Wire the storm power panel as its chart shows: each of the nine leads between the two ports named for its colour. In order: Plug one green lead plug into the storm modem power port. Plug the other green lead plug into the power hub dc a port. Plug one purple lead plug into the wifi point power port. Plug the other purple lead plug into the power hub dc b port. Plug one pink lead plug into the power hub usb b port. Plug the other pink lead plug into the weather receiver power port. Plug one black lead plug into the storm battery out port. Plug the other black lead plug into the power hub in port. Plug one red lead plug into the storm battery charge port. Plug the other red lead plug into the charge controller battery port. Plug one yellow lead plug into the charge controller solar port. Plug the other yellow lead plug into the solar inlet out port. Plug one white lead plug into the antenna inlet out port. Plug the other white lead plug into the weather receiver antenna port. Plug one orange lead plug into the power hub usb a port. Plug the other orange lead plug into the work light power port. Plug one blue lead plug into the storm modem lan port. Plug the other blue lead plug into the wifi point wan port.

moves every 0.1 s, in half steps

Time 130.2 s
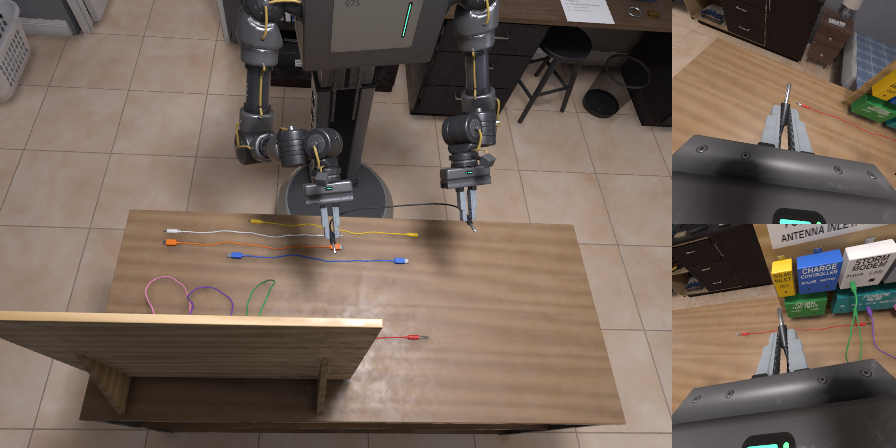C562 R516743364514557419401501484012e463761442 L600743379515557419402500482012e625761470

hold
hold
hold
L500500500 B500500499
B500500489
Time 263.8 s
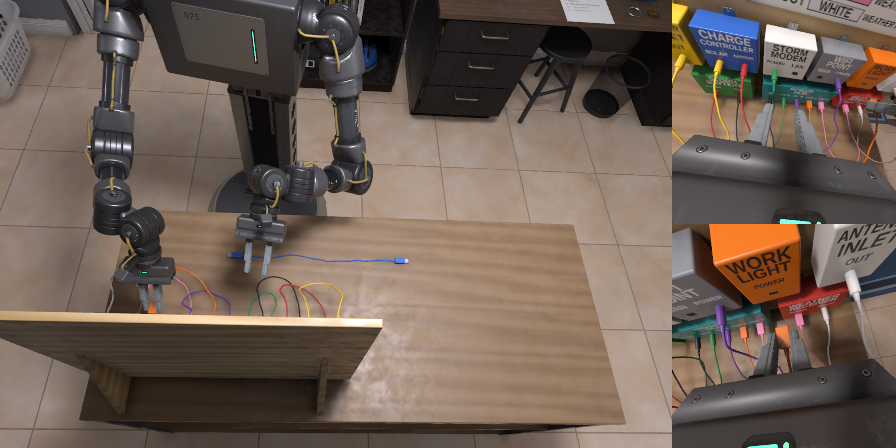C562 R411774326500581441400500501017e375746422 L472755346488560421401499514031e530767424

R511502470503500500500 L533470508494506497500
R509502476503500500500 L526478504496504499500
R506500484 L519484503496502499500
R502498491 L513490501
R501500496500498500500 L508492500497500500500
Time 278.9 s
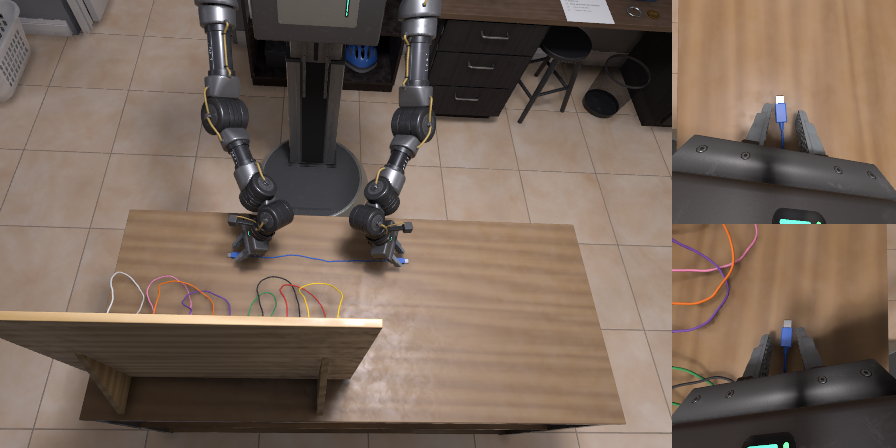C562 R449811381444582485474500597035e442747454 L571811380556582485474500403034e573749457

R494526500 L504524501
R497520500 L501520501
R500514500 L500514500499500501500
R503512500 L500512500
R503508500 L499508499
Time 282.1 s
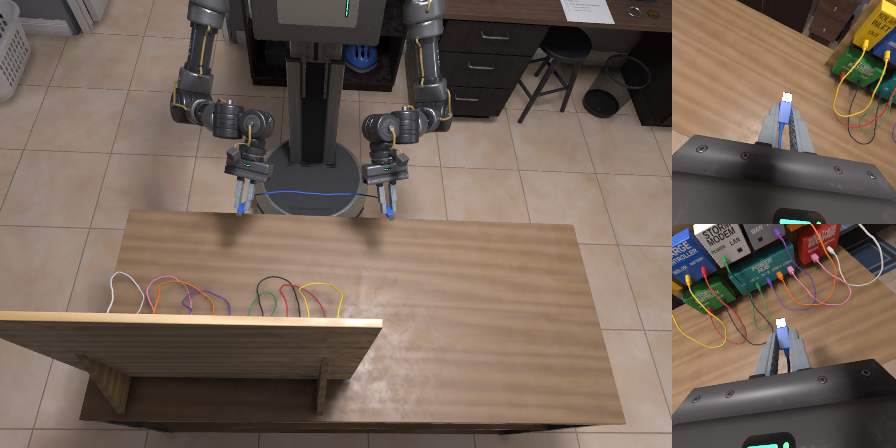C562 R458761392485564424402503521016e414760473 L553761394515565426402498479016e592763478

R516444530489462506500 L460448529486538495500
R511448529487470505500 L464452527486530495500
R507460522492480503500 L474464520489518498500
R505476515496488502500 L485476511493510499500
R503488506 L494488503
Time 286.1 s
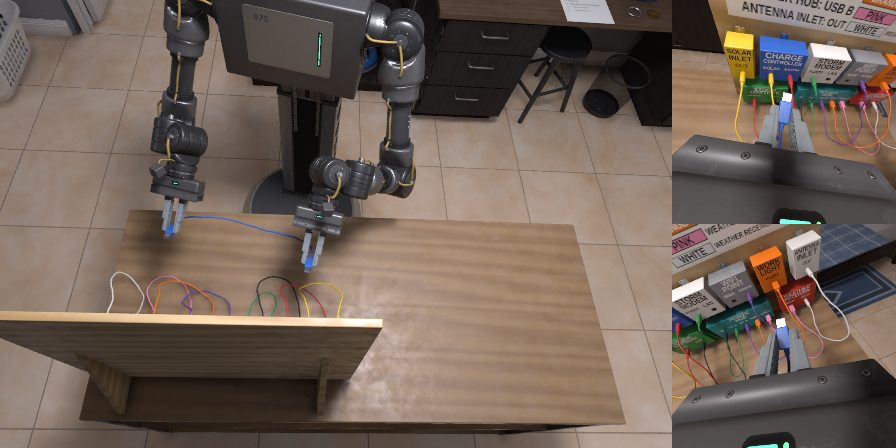C562 R419750368482558420402500522016e403770460 L503751349482557420402500522016e561769424

hold
hold
R499504501 L484508494503496500500
R496512502500498500500 L464518480507492498500
R492522500 L439532466511488497500
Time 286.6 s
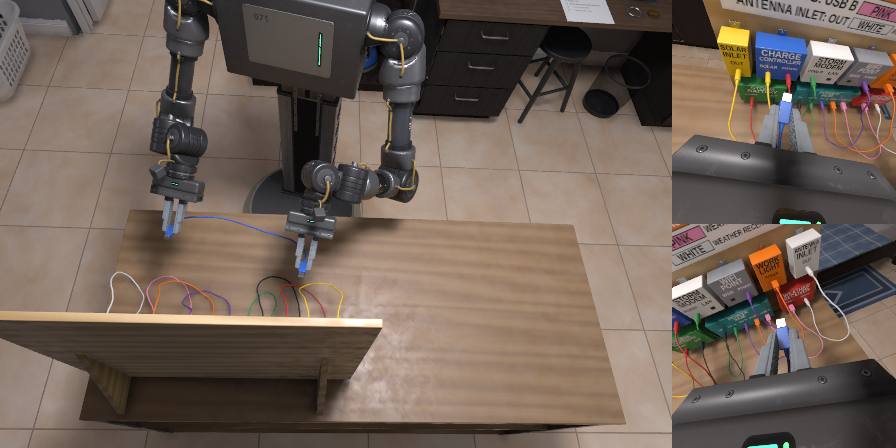C562 R419752368483557420402500521016e402770461 L498753347486560421402500517016e561765418

R490528502501498499500 L412544460517486496500
R490530502 L400548458521484498500
R492532503500498500500 L399548459523486499500
R492528503 L406544460520488499500
R494528503 L416540461520490499500
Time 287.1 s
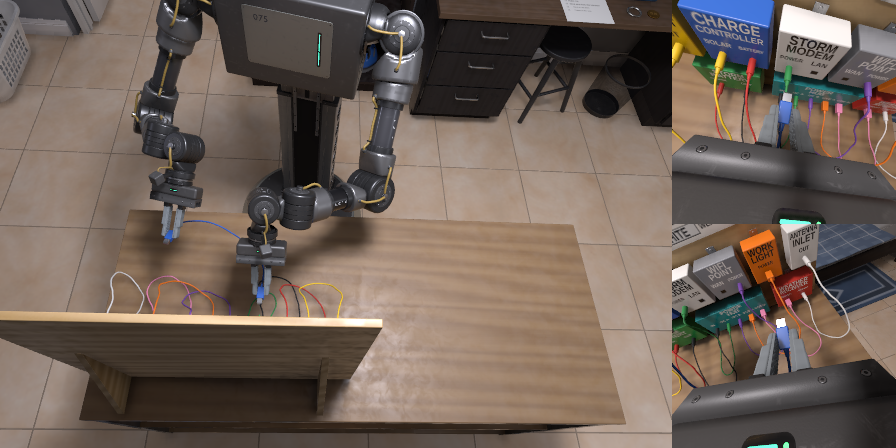C562 R416760369483557420402500520016e387766464 L472766335499573432400501503016e541752403

R499524501 L432536465518492501500
R499524501 L445530466514496502500
R497520503500502500500 L460522469511498502500
R497518503 L470516473509500502500
R497514503 L481512477
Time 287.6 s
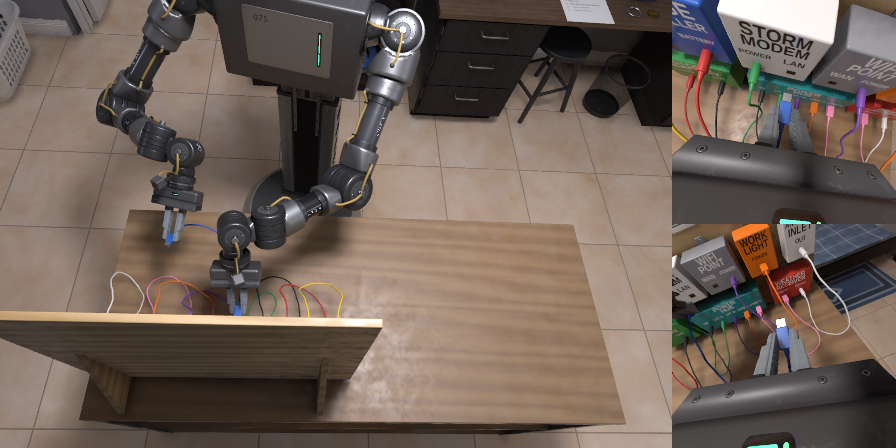C562 R415765369482557420402500521016e370752460 L461773326501581441400500500016e525742399

R497510503500500500500 L488508484504500501500
R500506503 L495504490
R500502500 L497500494
hold
hold
hold
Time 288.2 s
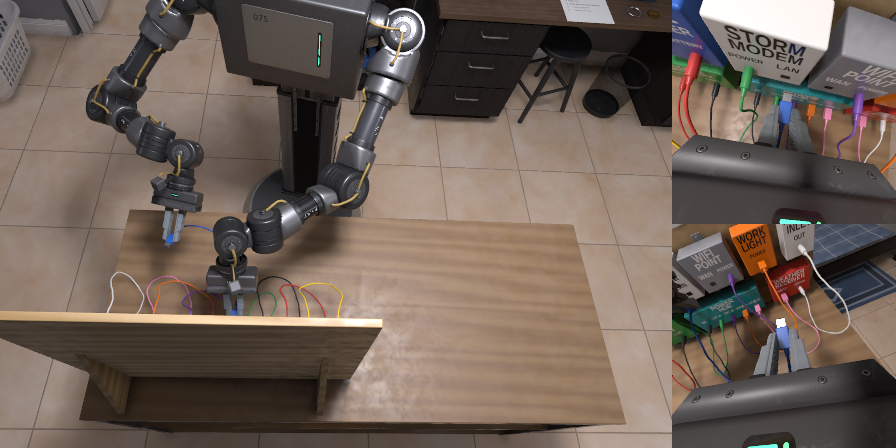C562 R415767370483557420402500521016e366748458 L459774324500582442400500500016e522739398

L503500494
L508500485500502500500
L509500481
L508500480
L505498483
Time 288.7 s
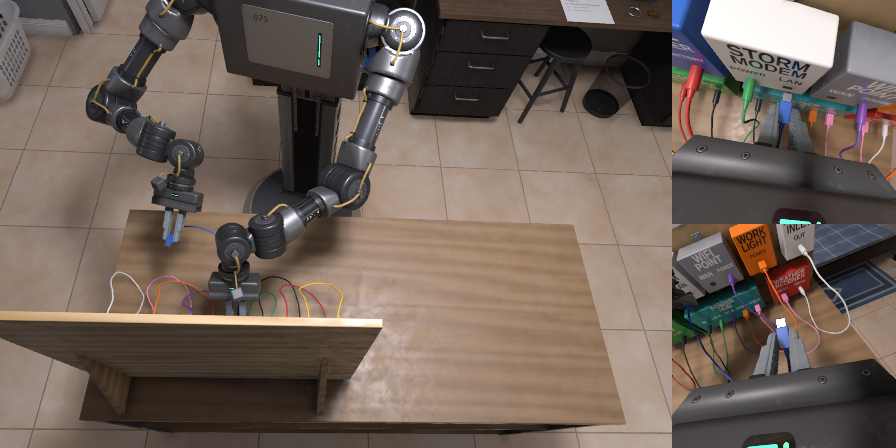C562 R415767369482557420402500521016e366748458 L461774319500582442400500500016e522737396

L501498484
L499498483
L499500480
L500498476
L499498475
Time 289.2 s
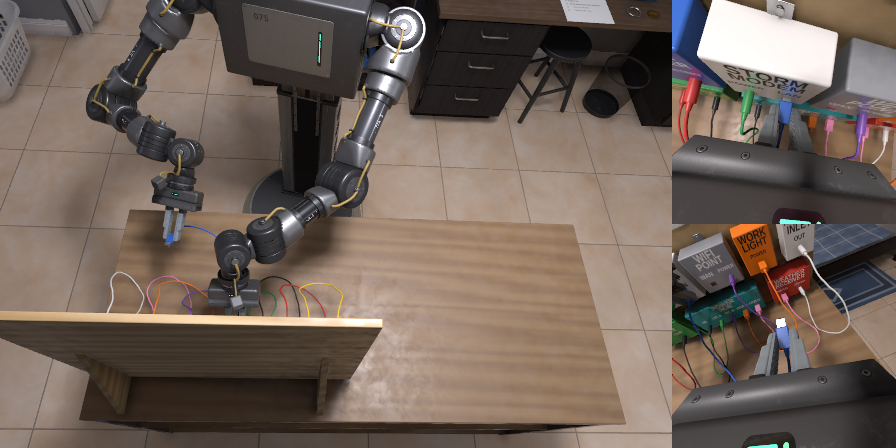C562 R415766370482557420402500521016e366748458 L461774316500582443400500500016e521734395

L499498475
L499500477
L499500480
hold
hold
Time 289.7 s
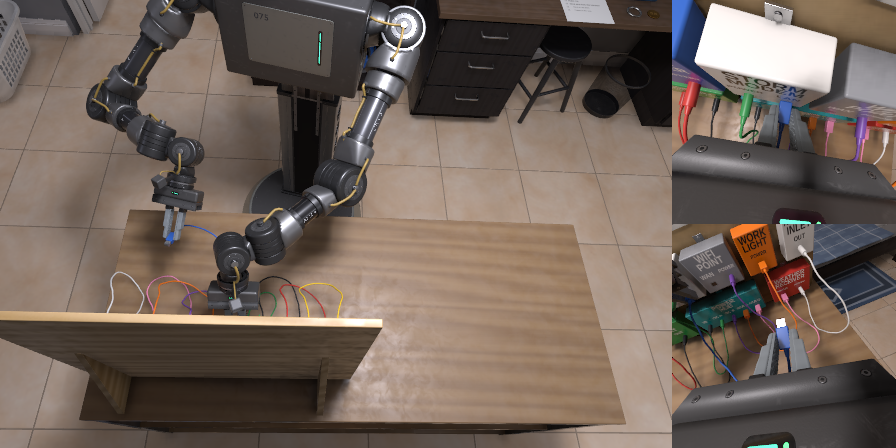C562 R415766370482557420402500521016e366748458 L461774315500583444400501500016e519732394

L498500490
L499500499
L499500504
L499498507
L499498510
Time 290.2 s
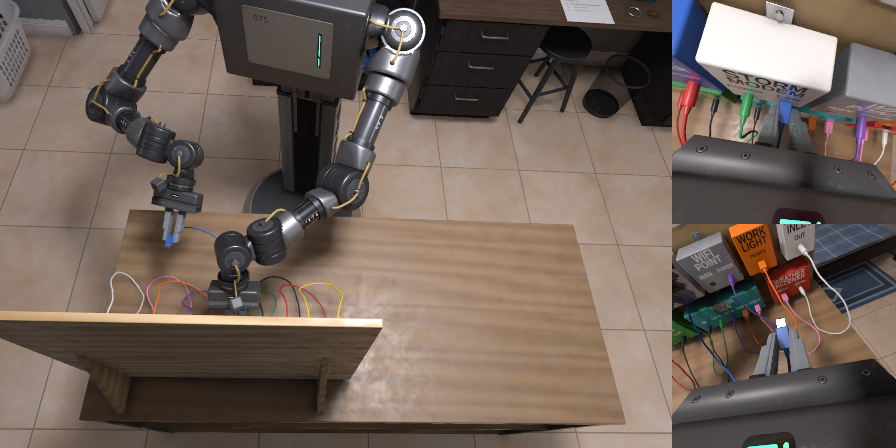C562 R415767369483557420402500521016e366748458 L461774315500582442400500500016e521734394

hold
hold
L499498507501500501514
hold
hold
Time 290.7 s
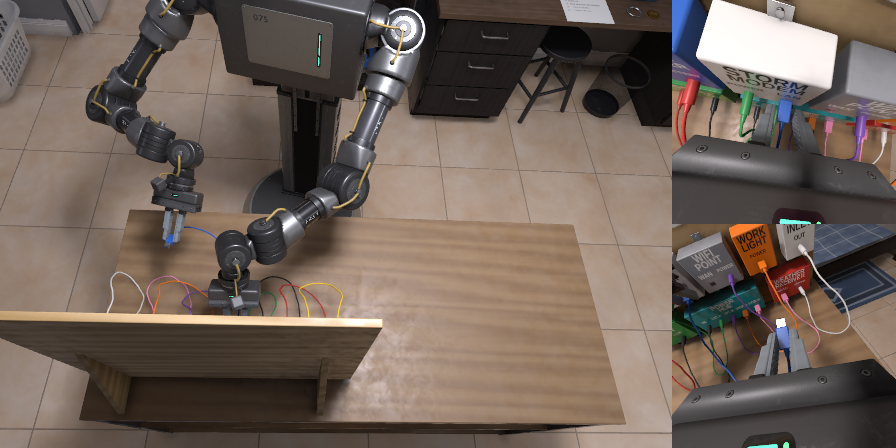C562 R415767369482557420402500521016e366748458 L461774316499582442400499500030e522734395

hold
R501500499 L500498503
R511502485503498500500 L509488511496498499500
R524502468504496498500 L519472523489496498500
R544504446507490498500 L543454542482496499500
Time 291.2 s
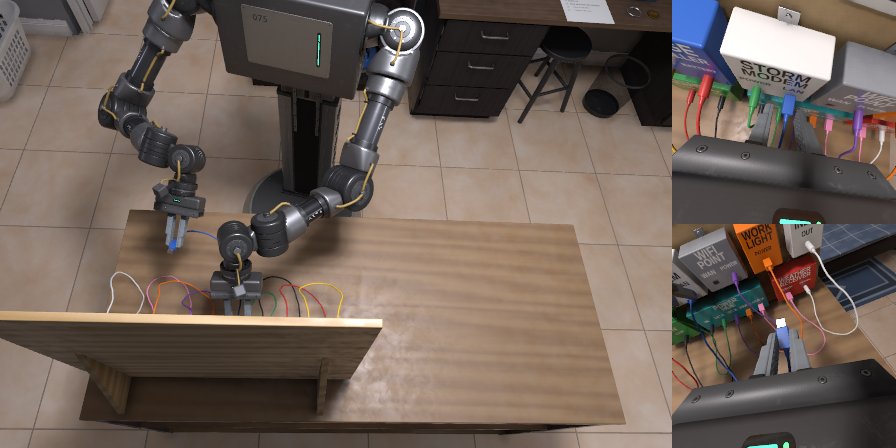C562 R418767365485559421402500519016e372753458 L464769320501578438400500499030e525737395

R559500424511486499500 L566444555476496500500
R568506416517486499500e624530432 L585450561473500500500
R570506418518486498500e604498422 L593460558476504500500
R566506419518486498500 L600470553480508498500
R559508424518488498500 L599474549483512498500e608538536
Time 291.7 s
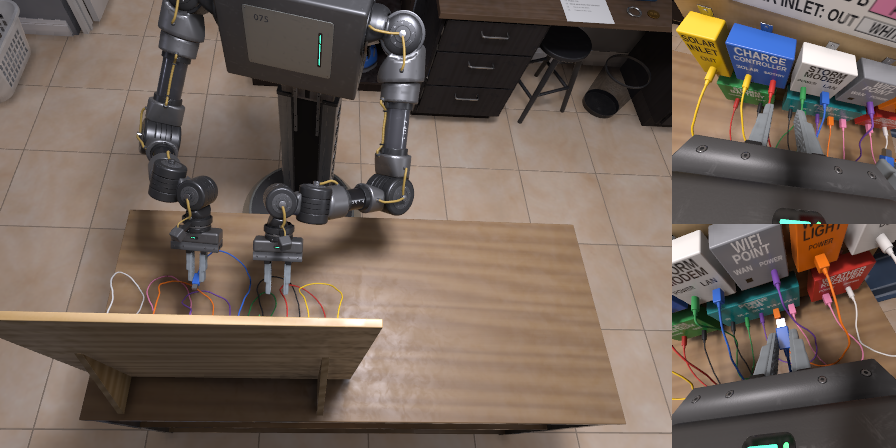C562 R436769342496571430400500505016e399756440 L487757335498563422400500503030e552750400

R549508431517492499500 L594478545487514499500e594542548
R542508439514494499500 L587480538492514500500e576544559
R531510445513494501500 L575482531494514500500e551550571
R521510454511496499500 L561484526494514500500e519554577
R512510463508498500500 L546486521497512500500e487554577
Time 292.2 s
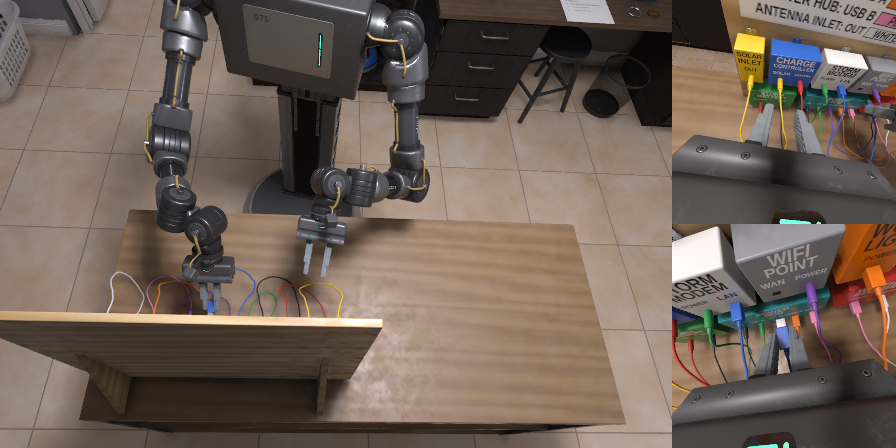C562 R445772327500580440400500501016e410743424 L507753344486557419401500516030e568764418

R507508471506500500500 L535486515499510499500e461550573
R503506479504500498500 L526488510500508500500e452538559
R502504486503500500500 L520490508e458524540
R502502491 L513494504e475510521
R501500496500500500500 L507498501499500499500e492504509
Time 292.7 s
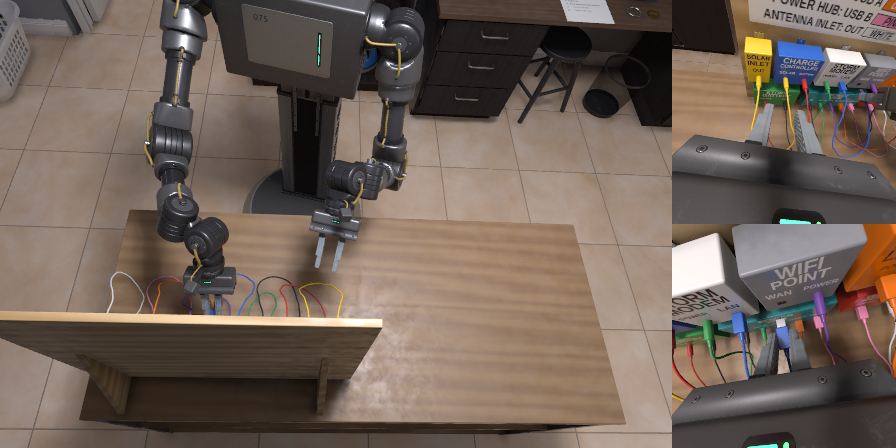C562 R446774323500582442400500500016e413737419 L512750347482557420402500522030e556773433

Le500502503
R500500500 L503500500500500500500e501502501
Le503500500
hold
L500498500
hold
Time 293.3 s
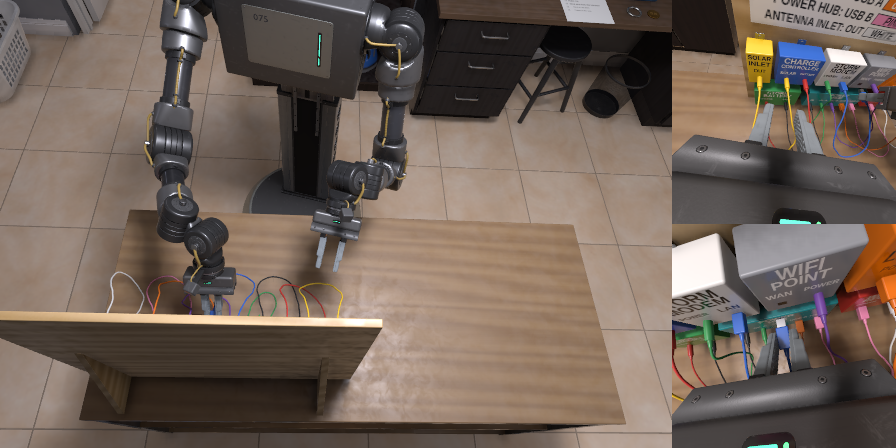C562 R446774323500582442400500500016e413737419 L513750347482557420402500522030e556773433

R498500496
R494500489
R492498485 L500500500
R491498483
R494498483
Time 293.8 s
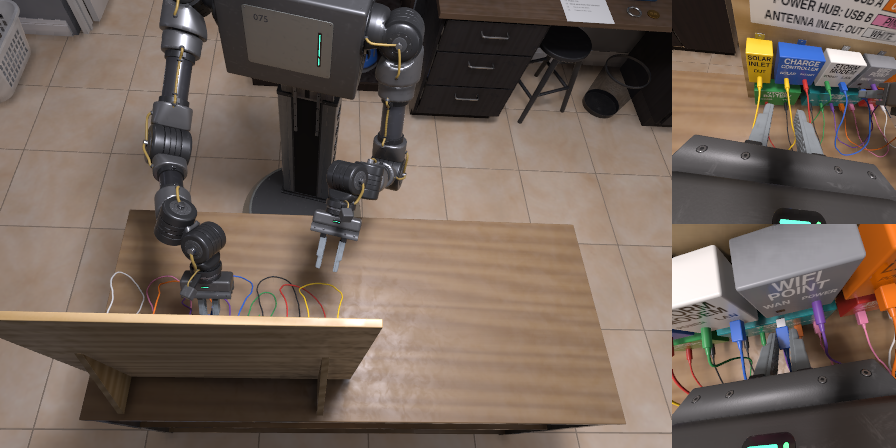C562 R445774320500582442400500500016e413734418 L513750347482557420402500522030e556773433

R498500485
R501500484
R501498482
R500498479
R502500474500500500500
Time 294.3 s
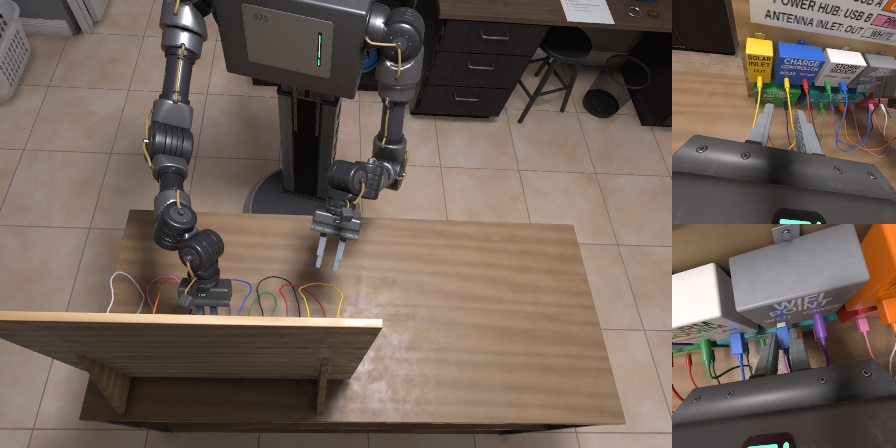C562 R445774316500582443400500500016e416730415 L513750347482557420402500522030e556773433

R500500476
R499500477
R499500480
hold
hold
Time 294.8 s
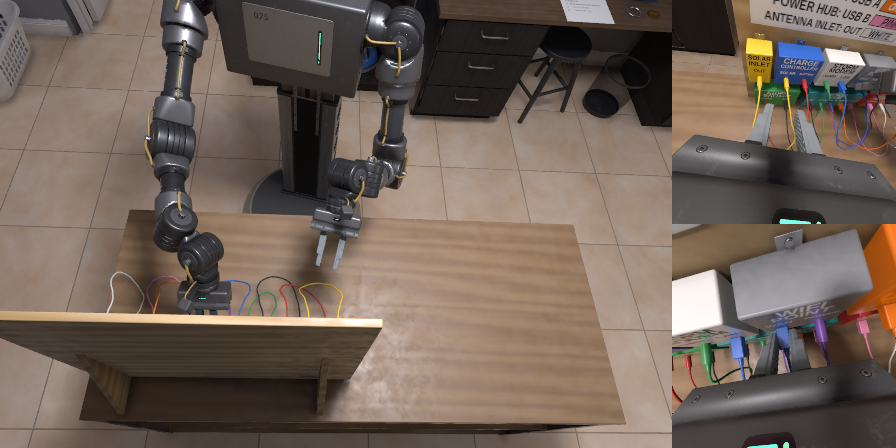C562 R445774314500583444400500500016e418727413 L513750348482557420402500522030e556773433

R499500489
R499500499
R500500503
R499500507
hold
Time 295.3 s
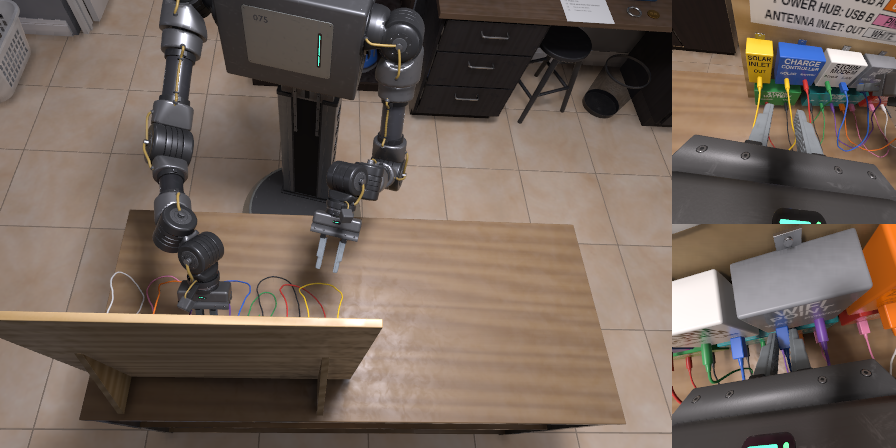C562 R445774314500582442400500500016e416730415 L513750346482557420402500522030e556773433

R502498507
hold
hold
R500498508500498500514
hold
R500498506
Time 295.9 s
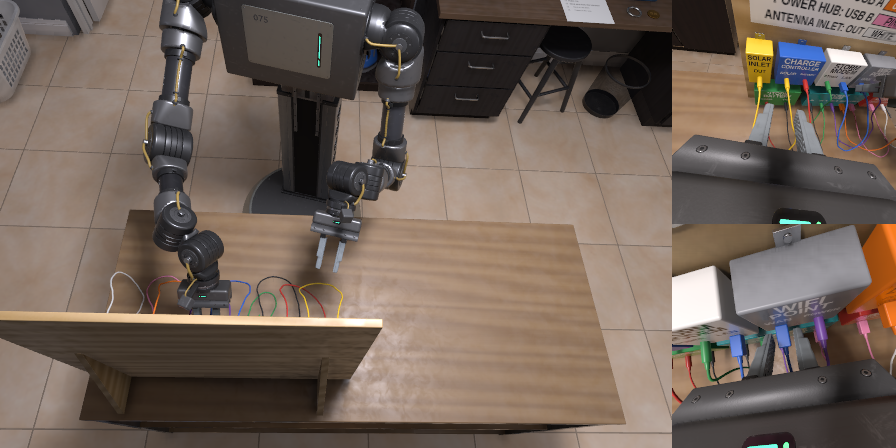C562 R445774315500582442400500500027e415731415 L513750346482557420402500522030e556773433

hold
R500496506 L497504500
R498488520500502500500 L494512503499504501500
R492480544496504499500 L489520512497506500500
R485472570490504499500 L478530521494508500500
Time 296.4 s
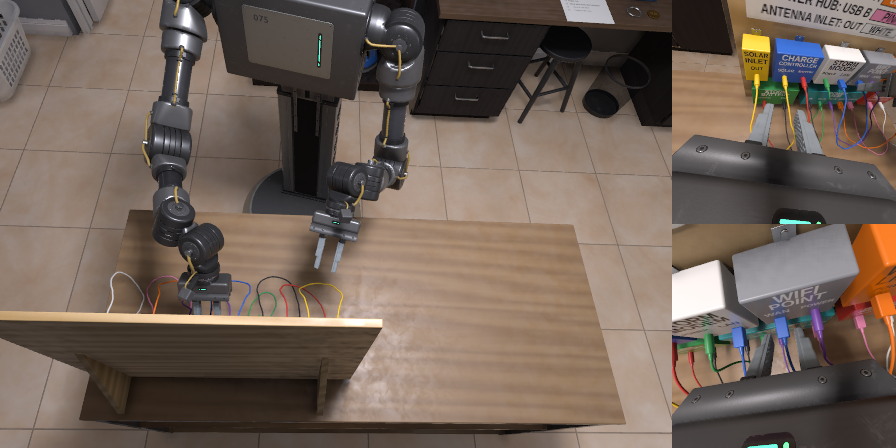C562 R444771320500581441400500501030e413735418 L512753348480557420403500524030e560773434

R479476576489506501526 L474532522494508500526
R481492559492506500500 L482530519
R486504542493504502500 L482526516499504501500
R485506538494504500500e480528531 L479524514e580388400
R485504538494506500500e480526531 L484526515499504501500e553374394
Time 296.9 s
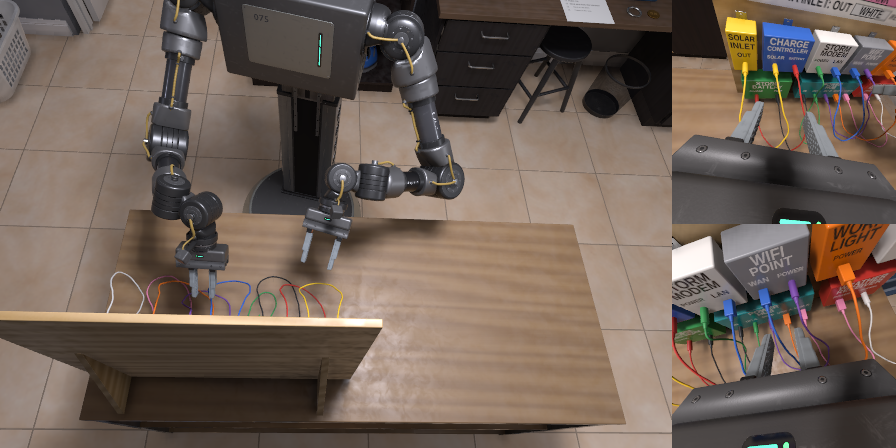C562 R440768334497576435400500505030e406749430 L507759352477553419404501527056e590751412

R484508542493506502540 L487528518500502503528e522370398
R482512549492506500540 L491532519e493382410
R480514552492506500527 L492532517500500500500e471408431
R477516555492508500539 L488532519499498499526e461436448
R473520568490510502500 L483536525499496499500e455472467
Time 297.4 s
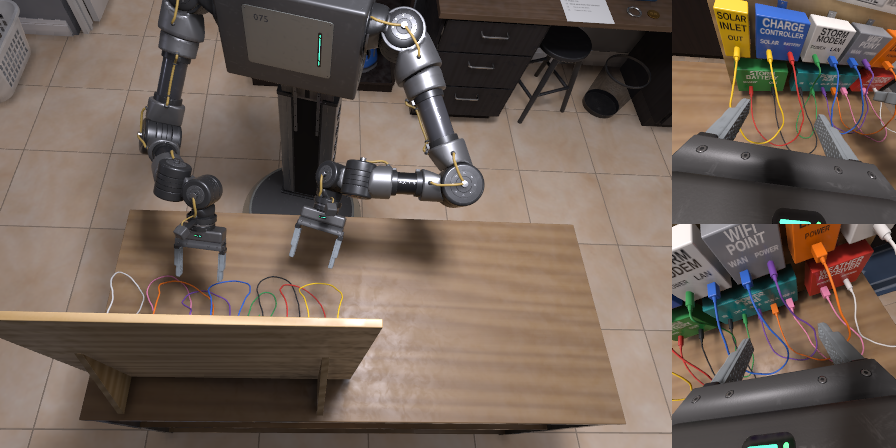C562 R435771347493571430401500511091e397757442 L504765357476551418404500528091e587722390

R470522581489512501500 L480538531499496501500e451508485
R472518578492512500500 L482534532499494501500e460530499
R478512566493510502500 L484530529499494499500e469536507
R486506545496506502500 L491520519499496499500
R491502524 L496512510500496500500
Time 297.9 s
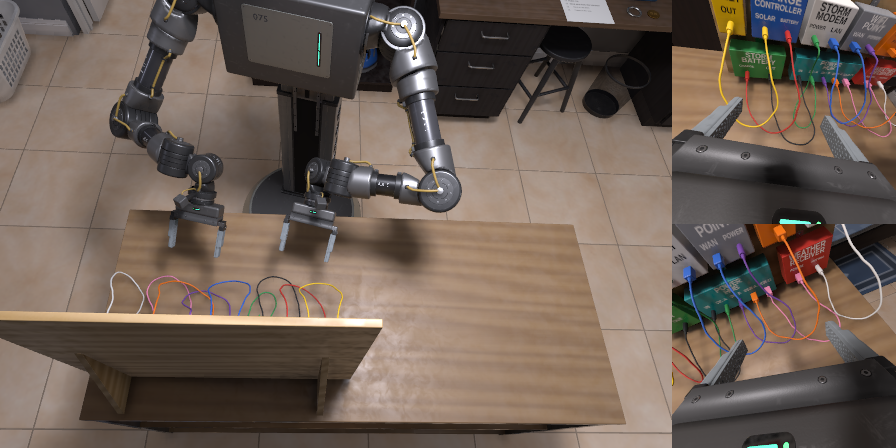C562 R428775366484564425402500520110e379755453 L499774365480550416403500523110e577727388

R496500510500502500500 L499506504
hold
hold
hold
hold
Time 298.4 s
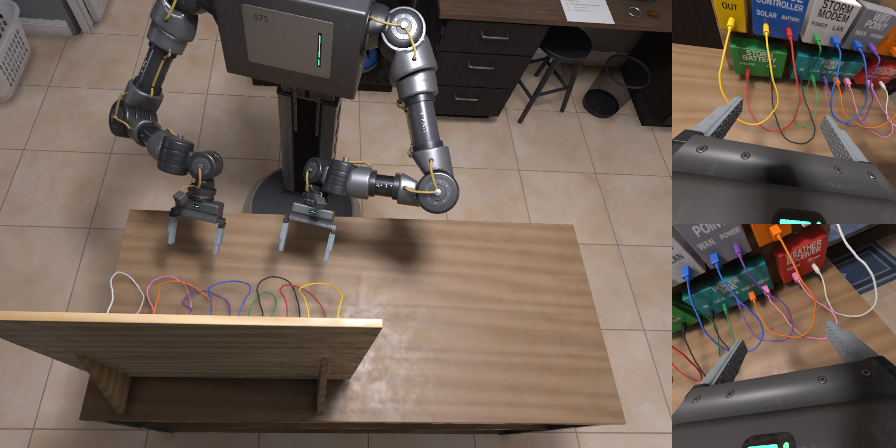C562 R427775368483564425402500522110e379755454 L499775365481550415402500522110e577729389

hold
hold
hold
hold
hold
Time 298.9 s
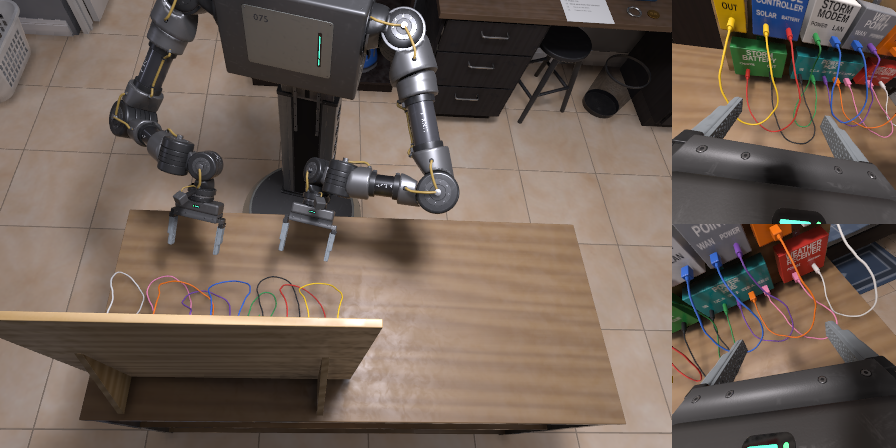C562 R427775368483564425402500522110e379755454 L499775365481550415402500522110e577729389

done
